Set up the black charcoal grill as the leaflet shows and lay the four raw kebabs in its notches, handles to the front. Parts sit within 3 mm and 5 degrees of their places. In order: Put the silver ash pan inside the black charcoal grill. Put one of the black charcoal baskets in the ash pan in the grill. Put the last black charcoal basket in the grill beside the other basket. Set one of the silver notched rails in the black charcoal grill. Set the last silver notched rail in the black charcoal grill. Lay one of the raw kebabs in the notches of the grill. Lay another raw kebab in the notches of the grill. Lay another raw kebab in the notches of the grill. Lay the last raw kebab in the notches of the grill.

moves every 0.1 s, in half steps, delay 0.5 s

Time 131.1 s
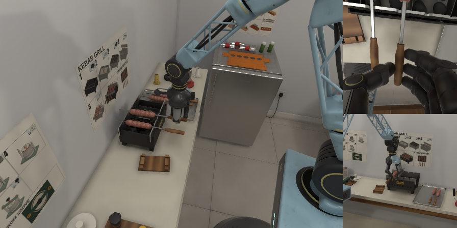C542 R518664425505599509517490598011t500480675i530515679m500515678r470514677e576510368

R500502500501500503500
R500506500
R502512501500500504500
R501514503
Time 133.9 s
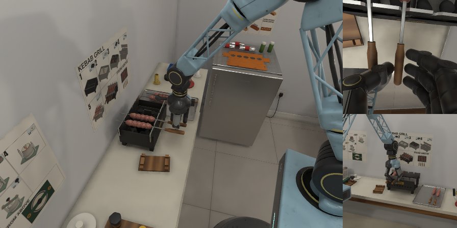C542 R518671426503600510518490598020t500476675i530520679m500519678r470519678e573513371

R500494500r500501500
R502488501501500503500
R503478506504500509500
R506470514508500515500t500499500m500501500
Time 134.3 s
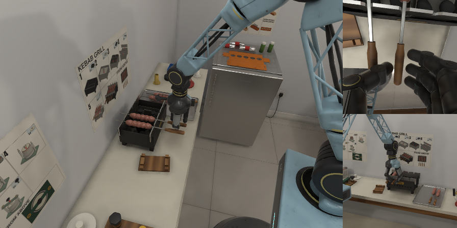C542 R518671426503600510518490598023t500475675i530522678m500522678r470521678e573513371

R508468527510502524500
R512472538515502528500
R514484546515502528500
R513492548513500527500
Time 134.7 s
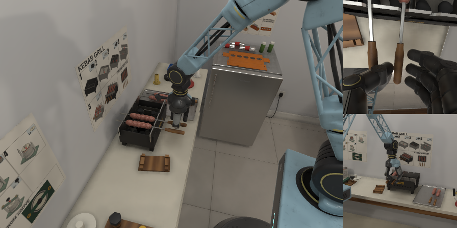C542 R518669426500599511518490598022t500476675i530522678m500522678r470522678e576511370

R512498550511502526500
R514502546511502522500
R512506541509502518500
R509508539509500518500
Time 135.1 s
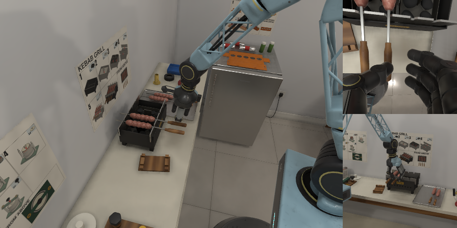C542 R520664433484597519521484596024t500475675i530522678m500522678r470522678e585507369

R511508544507500517500
R514510550508502515500
R512514554506502514500
R512516558507500513500
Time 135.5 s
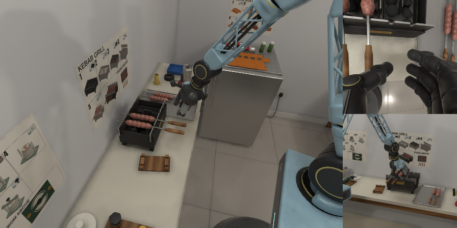C542 R522664442470592527525481595024t500475675i530522678m500523678r470522678e592507375

R516522572504502509500
R517526584500502504500
R516534594496502495500
R517534595491502486500
